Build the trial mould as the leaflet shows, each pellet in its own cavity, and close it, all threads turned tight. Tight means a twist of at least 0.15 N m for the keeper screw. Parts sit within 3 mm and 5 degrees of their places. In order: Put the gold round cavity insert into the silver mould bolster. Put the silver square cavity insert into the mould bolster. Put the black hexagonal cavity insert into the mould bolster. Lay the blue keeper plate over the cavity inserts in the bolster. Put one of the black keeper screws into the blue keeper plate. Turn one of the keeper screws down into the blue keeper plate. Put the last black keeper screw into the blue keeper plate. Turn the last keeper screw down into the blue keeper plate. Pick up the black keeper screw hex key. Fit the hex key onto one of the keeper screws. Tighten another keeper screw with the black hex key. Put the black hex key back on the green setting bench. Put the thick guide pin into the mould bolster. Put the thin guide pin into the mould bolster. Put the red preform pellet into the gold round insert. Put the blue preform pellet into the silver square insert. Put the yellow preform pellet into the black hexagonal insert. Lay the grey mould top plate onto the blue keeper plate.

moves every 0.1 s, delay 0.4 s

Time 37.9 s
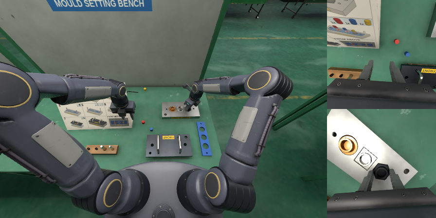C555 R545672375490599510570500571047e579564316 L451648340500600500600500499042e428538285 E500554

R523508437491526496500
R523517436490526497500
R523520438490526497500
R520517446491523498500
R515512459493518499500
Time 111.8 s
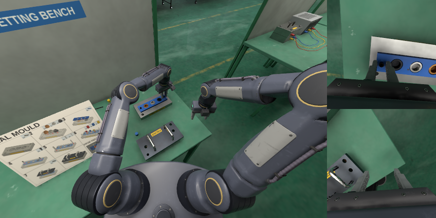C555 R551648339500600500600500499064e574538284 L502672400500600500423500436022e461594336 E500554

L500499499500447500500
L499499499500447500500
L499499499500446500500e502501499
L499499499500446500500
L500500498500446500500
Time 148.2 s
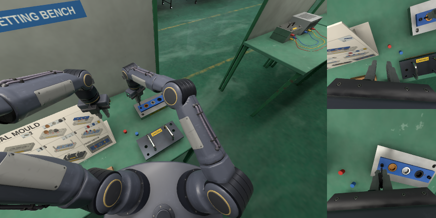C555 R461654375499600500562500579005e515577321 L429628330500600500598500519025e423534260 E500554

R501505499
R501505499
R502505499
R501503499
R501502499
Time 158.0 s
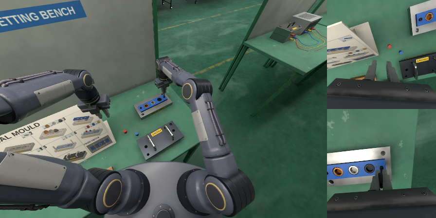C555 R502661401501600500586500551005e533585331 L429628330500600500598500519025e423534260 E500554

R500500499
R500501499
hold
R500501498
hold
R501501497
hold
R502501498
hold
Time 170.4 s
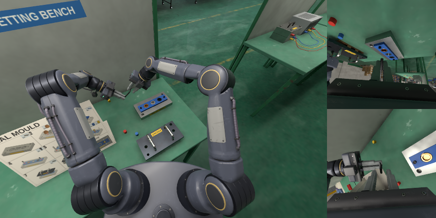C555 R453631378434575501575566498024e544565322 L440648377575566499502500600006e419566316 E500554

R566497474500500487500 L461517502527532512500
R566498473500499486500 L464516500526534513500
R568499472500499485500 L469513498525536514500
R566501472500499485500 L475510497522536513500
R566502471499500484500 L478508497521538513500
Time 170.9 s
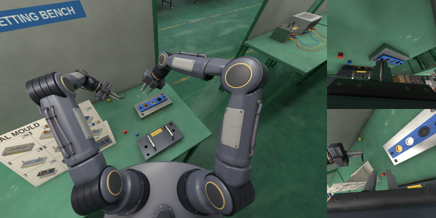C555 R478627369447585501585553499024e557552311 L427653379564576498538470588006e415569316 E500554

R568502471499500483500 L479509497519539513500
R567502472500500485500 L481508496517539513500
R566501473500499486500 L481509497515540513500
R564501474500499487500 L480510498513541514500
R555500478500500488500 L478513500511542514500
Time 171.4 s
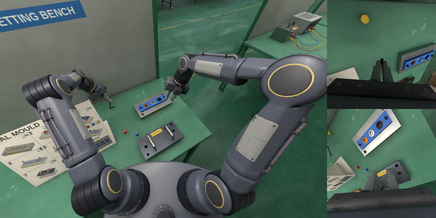C555 R512627355470596500596530499024e568541293 L411661379544590499586458528006e412570315 E500554

R542500484499500490500 L476515502509543513500
R525500490499500494500 L474517503507541512500
R512500495 L473520504505541513500
L477521503503533511500
L485520502501522507500
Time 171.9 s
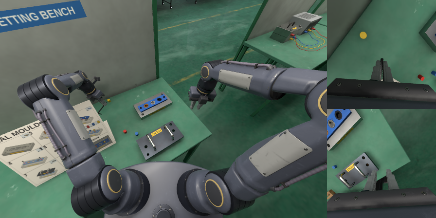C555 R545628342494600501600506500024e575535276 L400667378521598499586481452006e411569315 E500554

L492515500501512504500
L497507499
hold
hold
hold
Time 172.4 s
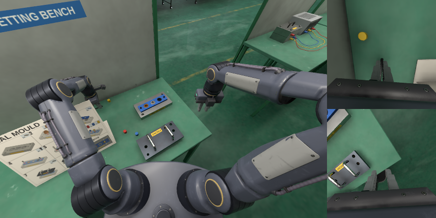C555 R551628339499600500600501499024e576535273 L388677380502600499542499409006e409576318 E500554

L501500500
L501501500
L501502500
L500503499500501500500
L500503499
L500503499
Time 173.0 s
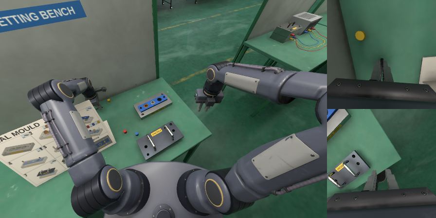C555 R551628339499600500600501499024e576535273 L387679380500600500538500408006e408577318 E500554

L501503499
L501503499
L501502499
L500502499
L500502499
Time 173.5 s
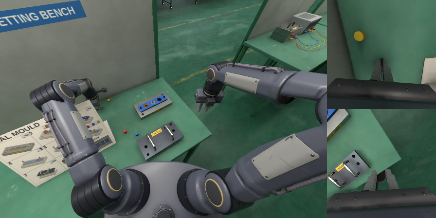C555 R551628339499600500600501499024e576535273 L387681380500600500538500407006e408579319 E500554

hold
L501502499
L501503499
L500499499
hold
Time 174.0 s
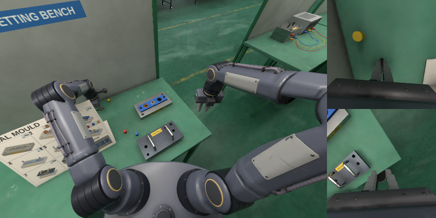C555 R551628339499600500600501499024e576535273 L387683380500600500538500407006e408580319 E500554

hold
L501499499
hold
hold
L501499499500500500513
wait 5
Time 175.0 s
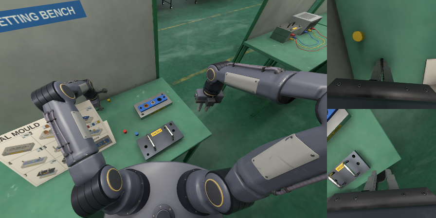C555 R551628339499600500600501499024e576535273 L387683380500600500538500407006e408580319 E500554

L500496499
L500483499
L501466499
L502450497
L502442494
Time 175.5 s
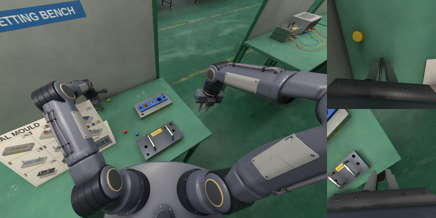C555 R551628339499600500600501499024e576535273 L387683380500600500538500407019e408580319 E500554

L503434491
L505433487
L507433482
L509435476
L512437468
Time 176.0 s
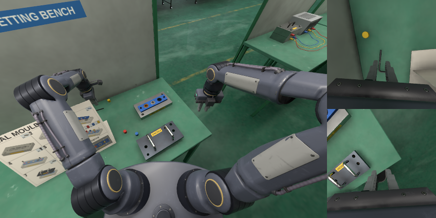C555 R551628339499600499600501499024e576535273 L387661379500600500538500407019e410569313 E500554

L515441462
L518448456
L520455450
L522467446
L524480445
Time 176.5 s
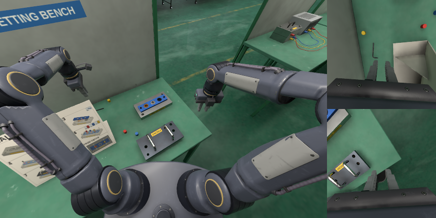C555 R551628339499600499600501499024e576535273 L392627367500600500538500407019e414550296 E500554

L523502449
L522521452
L520538456499500500500
L517544462
L512539472
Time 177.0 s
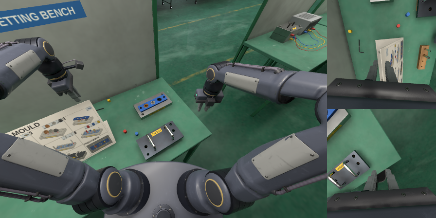C555 R551628339499600499600501499024e576535274 L402609341500600501538501407019e419536268 E500554

L509528480
L505514489
hold
hold
hold
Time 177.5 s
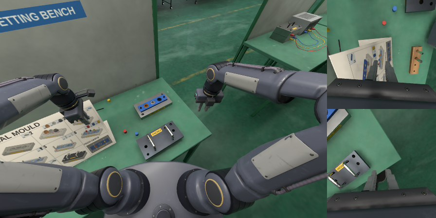C555 R551628340499600499600501499024e576535274 L411628322500600500538500407019e422534253 E500554

L500499499
hold
L499499499
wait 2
L500500499
B495499505
B482497519
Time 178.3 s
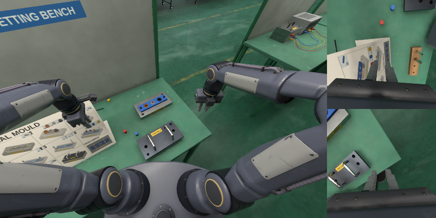C555 R551628339499600500600501499024e576535274 L411631321500600500538500407019e422534253 E500554

B466494535
B456492545
B456491544
B464493537
B479496522
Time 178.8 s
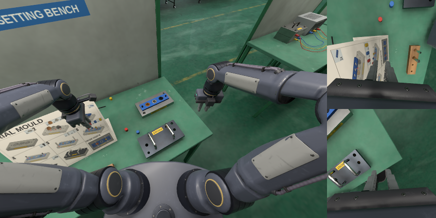C555 R551628338499600499600501499024e576535272 L411631320500600499538499407019e422534254 E500554

B496500511
B505505515
B509511530
B511516545
B514520558
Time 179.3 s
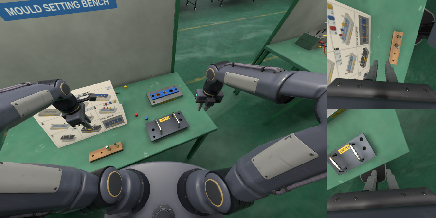C555 R551628340499600500600501500024e576535276 L411630321500600500538500407019e422534255 E500554

B516523566
B517526573
B518526575
B517524570
B515522565
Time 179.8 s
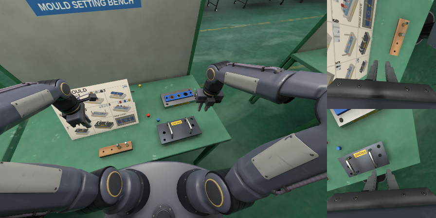C555 R551628340499600500600501499024e578535271 L411631321500600500538500407019e423534254 E500554

B513519555
B510515543
B507510529
B504505514
hold
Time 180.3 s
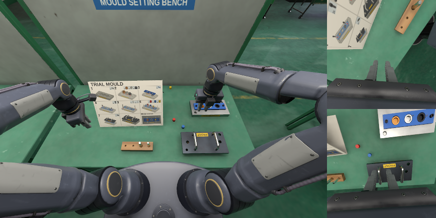C555 R551628339499600499600501499024e578535271 L411631320500600500538500407019e423534253 E500554

hold
hold
hold
R487505494500498500504
R472511487500495500500
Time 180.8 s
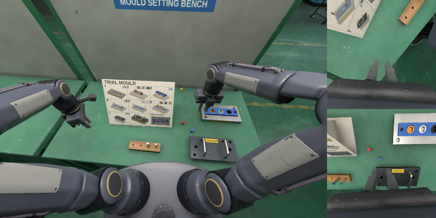C555 R551628339499600499600501499024e576535273 L411631320500600500538500407019e422534253 E500554

R457517480500493500500
R449520477500491500500
R444522475500490500500
R442522474500490500500
R442522473501491500500
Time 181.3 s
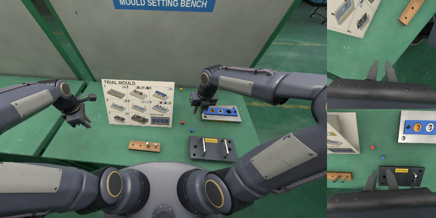C555 R543631336499600499600501504028e575535275 L411631321500600500538500407019e422534253 E500554

R442523473501491500500
R441524473500490501500
R442523474500490501500
R444522475500490501500
R449520476500491500500
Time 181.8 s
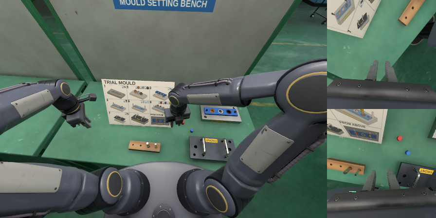C555 R514643324500600500598500521028e564536285 L411631321500600500538500407019e422534253 E500554

R460517481500493500500
R472512487500495501500
R486505493
R497501497500499501500
hold
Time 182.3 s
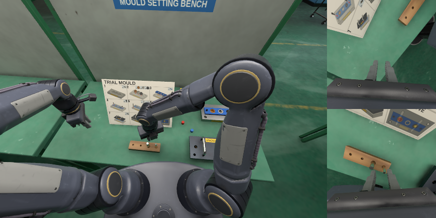C555 R484655311501600500593499538028e540541296 L411631321500600500538500407019e422534253 E500554

hold
hold
R501499499
R501505499
R501517499
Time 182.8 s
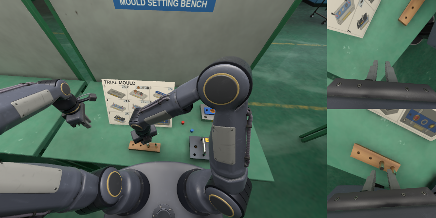C555 R479658309500600500591500541028e533543297 L411631321500600500538500407019e422534253 E500554

R502524499
R502523499
R501519499501500500500
R501517499
R501512499
R501506499
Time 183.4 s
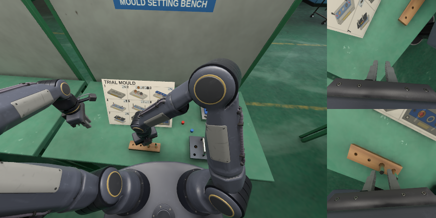C555 R479665309500600500591500541028e529545299 L411631321500600500538500407019e422534253 E500554

hold
hold
R501499499500500500472
hold
hold
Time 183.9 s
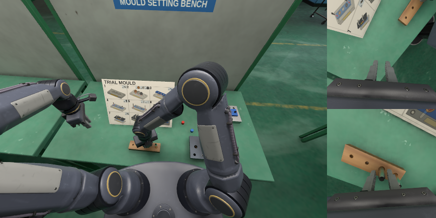C555 R479671309500600500591500541028e524549301 L411631321500600500538500407019e422534253 E500554

hold
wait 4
R501488499
R502477500
R509476505500501500500
R518482511500502500500
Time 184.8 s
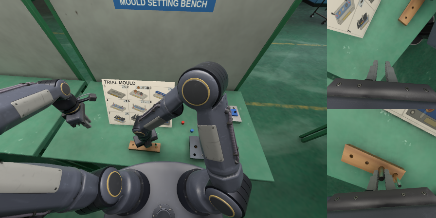C555 R479671309500600500591500541015e524549301 L411631321500600500538500407019e422534253 E500554

R531487519500503500500
R542489525500504500500
R553490531500504500500
R558490535500504500500
R562491536500504500500e548499499
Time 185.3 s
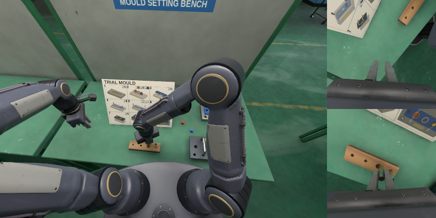C555 R483663311500600500592500540015e532545299 L411631321500600500538500407019e422534253 E500554

R562492534500505500500e544500497
R564495531500505499500e539500494
R566498528501505499500
R565501527501504500500
R564502529500503500500
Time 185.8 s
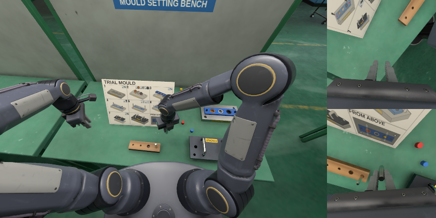C555 R509658328499600500594501533015e554542299 L411631321500600500538500407019e422534253 E500554

R564503531500503500500
R564504531500503499500
R558505528501503499500
R551506525501503500500
R536509518500503500500
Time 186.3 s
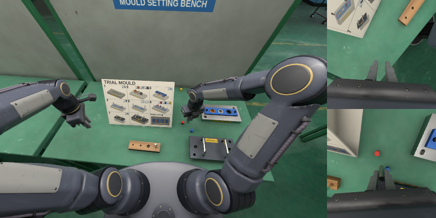C555 R543657343499600500597501525015e572543296 L411631321500600500538500407019e422534253 E500554

R520509510500503499500
R508506503
hold
R499500499
hold
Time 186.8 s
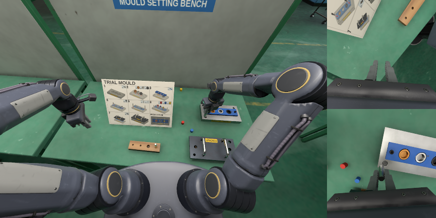C555 R571661357499600500598501520015e582550300 L411631320500600500538500407019e421534253 E500554

hold
R499500499
R499502499
R498504498500500501500
R498504499
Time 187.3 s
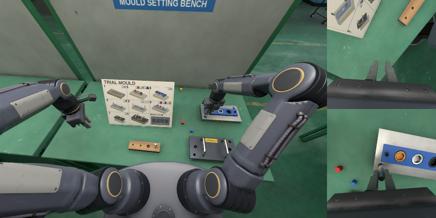C555 R573663358500600500598500518015e583551301 L411631320500600500538500407019e422534253 E500554

R499504499
R500504499
R501504498
R501504499
R500505499
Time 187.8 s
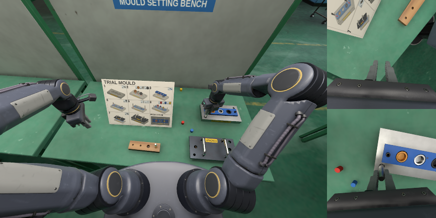C555 R573664358499600500598501518015e583552302 L411631320500600500538500407019e422534253 E500554

R499505499
R500505499
R500504499
R500505499
R500504499
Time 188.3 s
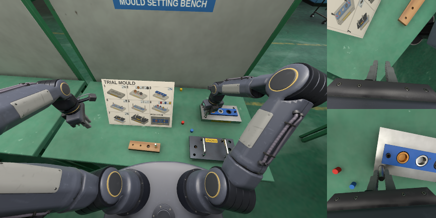C555 R573667358500600500598501518015e583553304 L411631320500600500538500407019e422534253 E500554

R500504499
R500503499
hold
R500502499
R500499499
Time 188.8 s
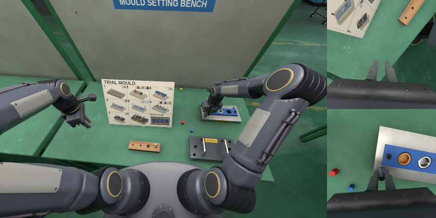C555 R573670358500600500598501518015e583554305 L411631320500600500538500407019e422534253 E500554

hold
hold
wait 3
R499499499500500500511
hold
hold
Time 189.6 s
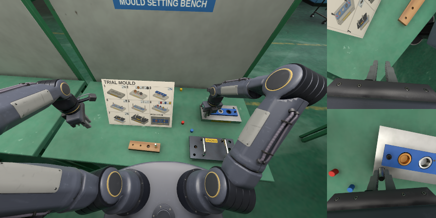C555 R573671358499600500598501518015e583555305 L411631320500600500538500407019e422534253 E500554

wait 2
R501500499
R501495499
R500484499
R499476499501500500497
R497477497501500500497
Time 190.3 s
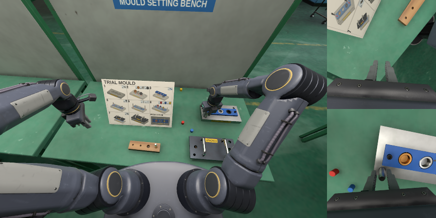C555 R572671358500600500598501518026e583555306 L411631320500600500538500407019e422534253 E500554

R489482493
R477487485500501500497
R465491477500502500500
R454493470500503500500
R448495467
